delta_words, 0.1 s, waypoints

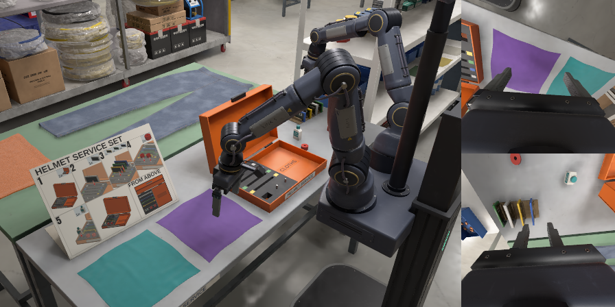R 345 750 1756, -13 98 13, -70 0 -72, 37. L -13 793 972, -9 99 5, -47 0 -88, 110. Base. Camera 976, 0 54 84, 100 0 0

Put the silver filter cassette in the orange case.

R right 30 down 38 away 60 tipnear 1 tipright 1 L right 0 B500501500
